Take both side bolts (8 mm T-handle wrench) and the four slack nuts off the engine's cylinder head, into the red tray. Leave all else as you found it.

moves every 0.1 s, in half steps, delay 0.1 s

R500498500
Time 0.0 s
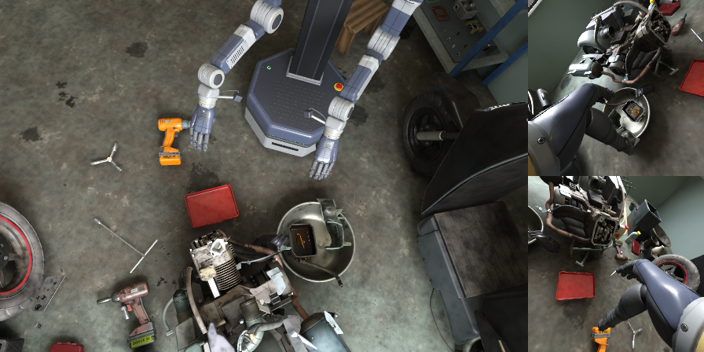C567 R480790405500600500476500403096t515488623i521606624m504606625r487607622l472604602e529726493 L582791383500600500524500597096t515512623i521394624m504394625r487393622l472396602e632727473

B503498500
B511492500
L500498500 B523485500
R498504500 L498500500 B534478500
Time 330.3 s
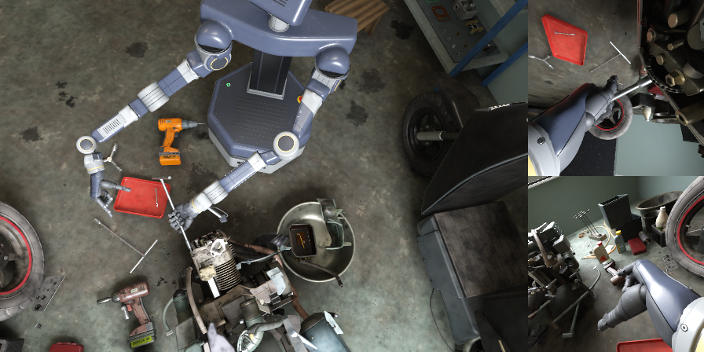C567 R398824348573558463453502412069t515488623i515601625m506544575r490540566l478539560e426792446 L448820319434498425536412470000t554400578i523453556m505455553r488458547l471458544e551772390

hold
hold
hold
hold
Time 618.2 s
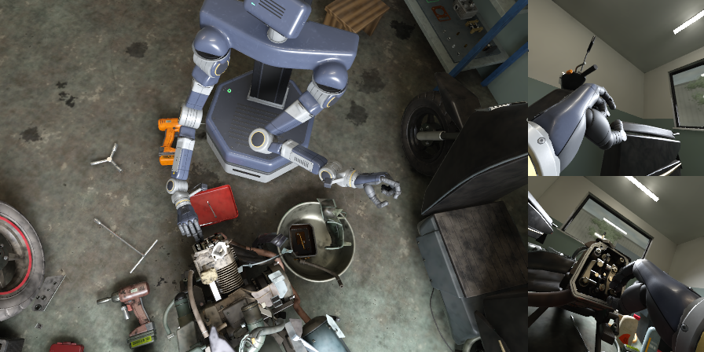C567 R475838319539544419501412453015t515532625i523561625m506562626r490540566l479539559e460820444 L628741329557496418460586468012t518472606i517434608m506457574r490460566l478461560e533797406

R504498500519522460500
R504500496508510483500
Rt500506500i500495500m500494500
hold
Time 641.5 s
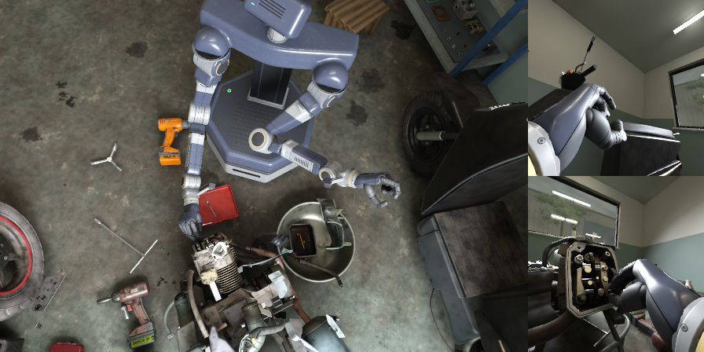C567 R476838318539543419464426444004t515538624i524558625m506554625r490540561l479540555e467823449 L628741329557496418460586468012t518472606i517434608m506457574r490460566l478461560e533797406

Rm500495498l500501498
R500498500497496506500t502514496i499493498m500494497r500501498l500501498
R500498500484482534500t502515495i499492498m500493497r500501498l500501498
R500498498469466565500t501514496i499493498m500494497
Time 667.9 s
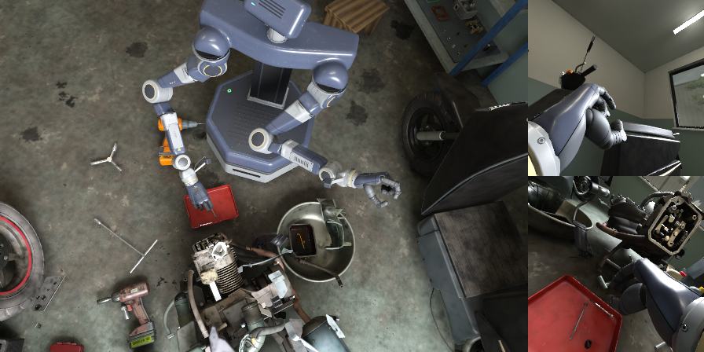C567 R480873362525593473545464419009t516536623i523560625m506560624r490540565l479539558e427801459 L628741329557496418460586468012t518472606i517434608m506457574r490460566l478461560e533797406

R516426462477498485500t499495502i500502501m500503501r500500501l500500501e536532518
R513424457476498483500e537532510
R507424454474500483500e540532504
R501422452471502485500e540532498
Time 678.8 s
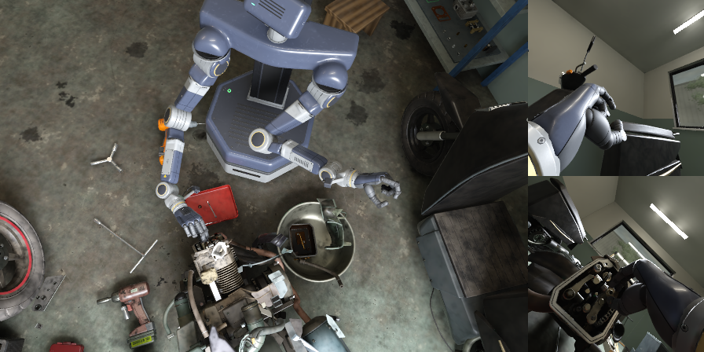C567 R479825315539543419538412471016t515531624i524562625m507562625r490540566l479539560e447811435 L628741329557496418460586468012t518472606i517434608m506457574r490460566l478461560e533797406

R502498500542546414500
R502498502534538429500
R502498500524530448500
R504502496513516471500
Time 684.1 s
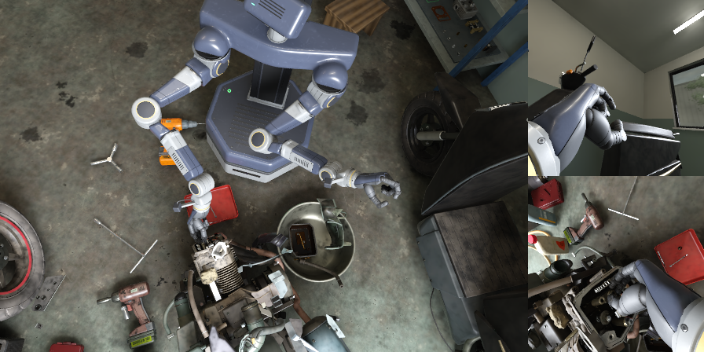C567 R480825313539543418445582516009t517535623i524560625m506558624r490541560l478540555e431759407 L628741329557496418460586468012t518472606i517434608m506457574r490460566l478461560e533797406

Rt500503500m500498499
Rt500505499m500498499
Ri500502501m500497499
R502498500500500498500
R498498504510510481500t499503499i501503501
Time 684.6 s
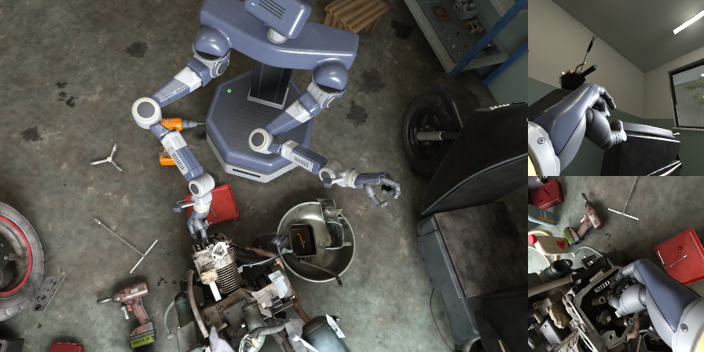C567 R480825313539543418444582516007t517537623i524560625m506557624r490541560l478540555e431759407 L628741329557496418460586468012t518472606i517434608m506457574r490460566l478461560e533797406

R495496508521522458500
R495496508531534435500t499503499
R495496506537544420500t500501500i500499500m500498499
R498496502540546412500
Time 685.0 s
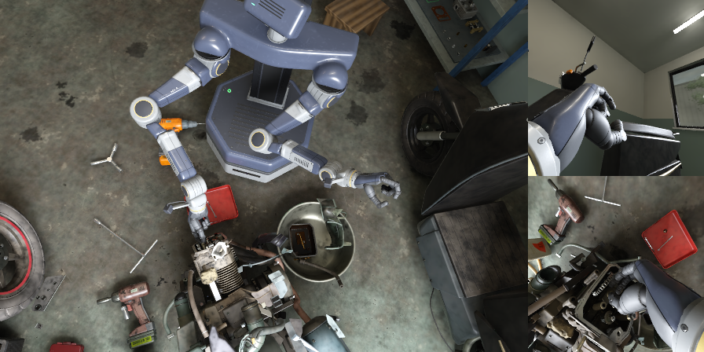C567 R479824314539543419474590535006t516539622i525563626m506556624r490541560l478540555e429762410 L628741329557496418460586468012t518472606i517434608m506457574r490460566l478461560e533797406

R500498502542546410500t500496502i499500500m500504501r500500502l500500502
R502500502542546410500t499494502m501506502l501499502
R500500500542546410500t499494502i499500500m501506502r500500502l501499503
R500500500542546410500r500500502
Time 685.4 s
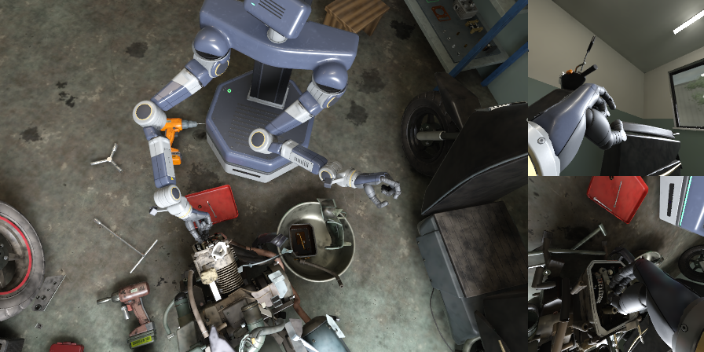C567 R479824314538543418547567558009t516536624i524563626m506558624r490541562l478540557e430775413 L628741329557496418460586468012t518472606i517434608m506457574r490460566l478461560e533797406

R502500502542546412500t499497500m500502500r500500502l500500502
R502500502540546412500r500500502
R500500502540546412500r500500502
R500500502542546412500m500501501
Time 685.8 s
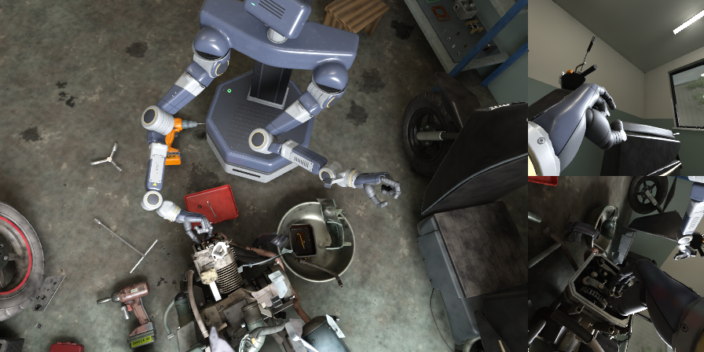C567 R479824314539543419590500543015t515532624i523562626m506562625r490541565l478539559e435789418 L628741329557496418460586468012t518472606i517434608m506457574r490460566l478461560e533797406

R502500500542548412500
R502500500542548412500
R502498502540548412500
R502498502540548412500
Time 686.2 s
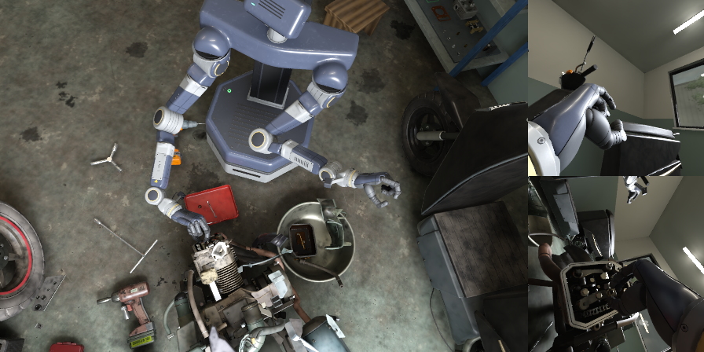C567 R479825314539544419575433500016t515531624i523562626m506563626r490541566l478539559e441804428 L628741329557496418460586468012t518472606i517434608m506457574r490460566l478461560e533797406

R502498502542546412500
R500498500542546412500
R502498500540546414500
R504498502534540429500
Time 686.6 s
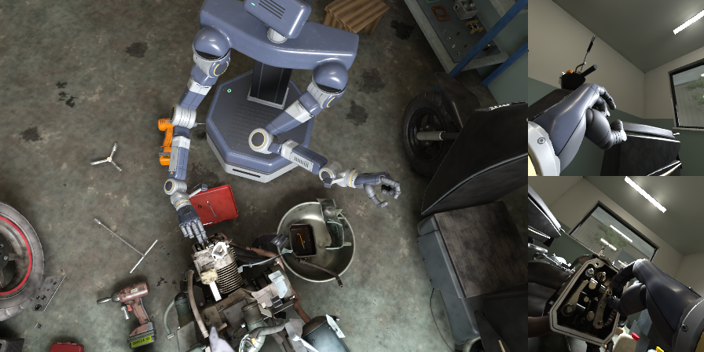C567 R479824314540543419510410457016t515531624i523562626m506562625r490541566l478539559e453817442 L628741329557496418460586468012t518472606i517434608m506457574r490460566l478461560e533797406

R504500502526528449500
R504502496513516473500
R505504492503506492500
R505502492500500500500
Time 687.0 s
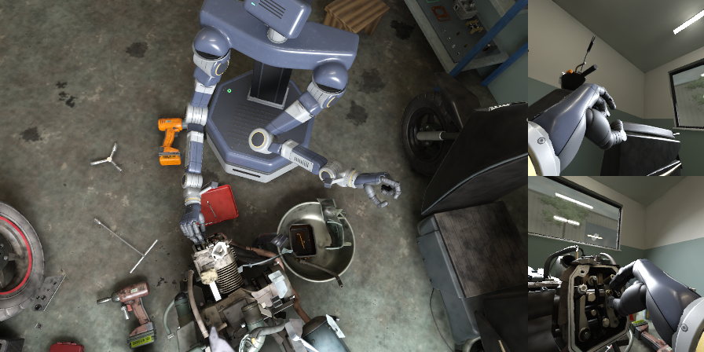C567 R479825314539543419465425443016t515531624i523562626m506562626r490541566l478539559e465822447 L628741329557496418460586468012t518472606i517434608m506457574r490460566l478461560e533797406

R503500494t500503501i500494500m500495500
Rt500504501
Rt500505500i500494500m500494500
Rt500507499i500498499m500494499
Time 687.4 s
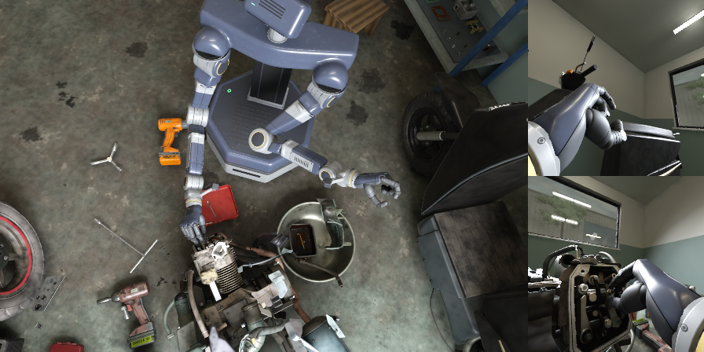C567 R480825313539543419464426443010t515533625i524558626m506559626r490541566l478539559e465822446 L628741329557496418460586468012t518472606i517434608m506457574r490460566l478461560e533797406

Rt500502499m500494499
Rt501505499i500495499m500498499
Rt501511497i499492498m500496498r500500498l501500499
Rt502515495i498491497m499495497r500500497l501500497
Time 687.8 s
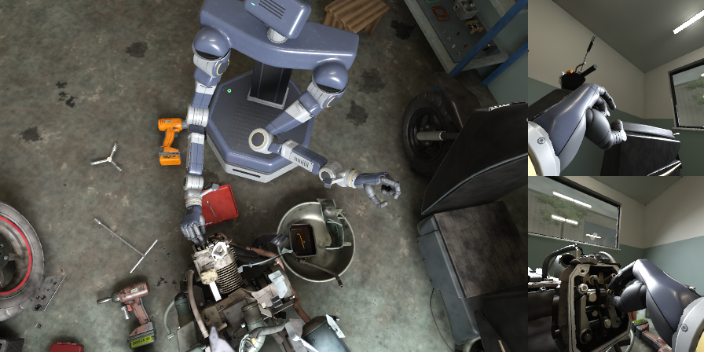C567 R480825313539543419465426443006t515535625i524557626m506555626r490541566l478539559e465822446 L628741329557496418460586468012t518472606i517434608m506457574r490460566l478461560e533797406

Rr500500497
Ri498491497m500495497r500500497l501500497
Ri498490497m500496498r500500497
Ri497489496m500499500r500500497l501501498
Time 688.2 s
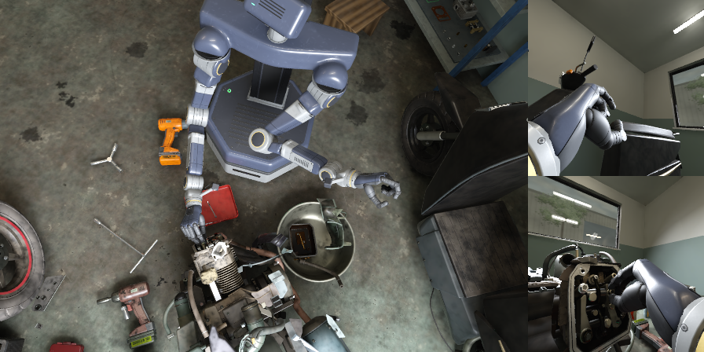C567 R480826313539543419465426443001t514537624i525556626m506551623r490541562l479539556e465822446 L628741329557496418460586468012t518472606i517434608m506457574r490460566l478461560e533797406

Rt504513496m500501501r500500497l500500498
R502496500497498506500
R500496500482482534500t505514496i498488496r500501497l500500498
R500496500469466565500t505515495l500501498
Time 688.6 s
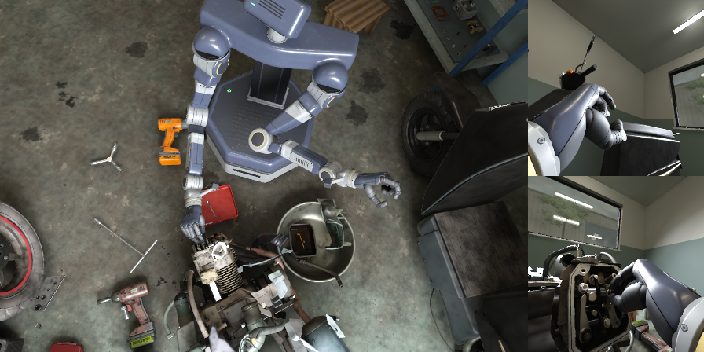C567 R480825313539543419469423444001t513537624i524556626m506550623r490540559l479539553e465822446 L628741329557496418460586468012t518472606i517434608m506457574r490460566l478461560e533797406

R500498500461458580500t505518494i497487495m500501501
R502498500461454582500t505519493m500499500r500501499l500501499
R502500500461454582500i496487494m500499500l500501499
R500500500461456584500i496486494r499501499
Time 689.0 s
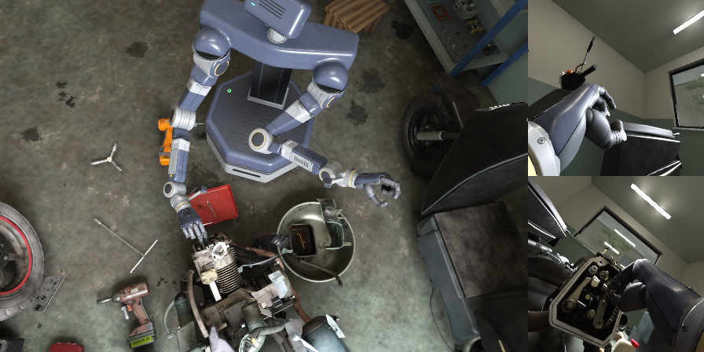C567 R479825313539543418535411470000t514538624i525556626m506550623r490542557l478541551e451814437 L628741329557496418460586468012t518472606i517434608m506457574r490460566l478461560e533797406

R502500500463456584500i496485494m500501500r499501499l500501500
R502500500463456582500
R502500500463456580500
R502500500463456582500
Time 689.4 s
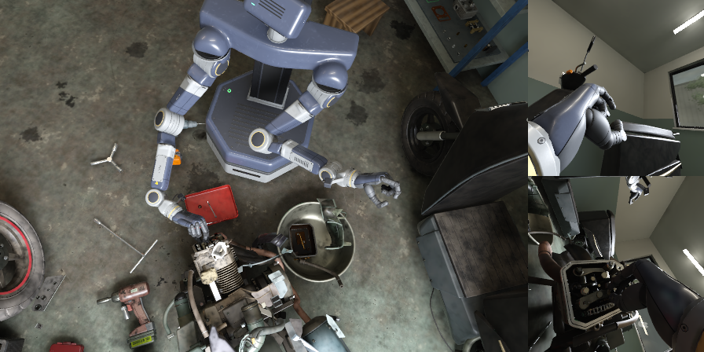C567 R479825313539543418584448513000t513539624i525557627m506550623r490543556l478542551e441801424 L628741329557496418460586468012t518472606i517434608m506457574r490460566l478461560e533797406

R502500500461456582500t507515494i496483493m500501501
R502500500461458582500
R502502500463458582500
R500502500463458582500
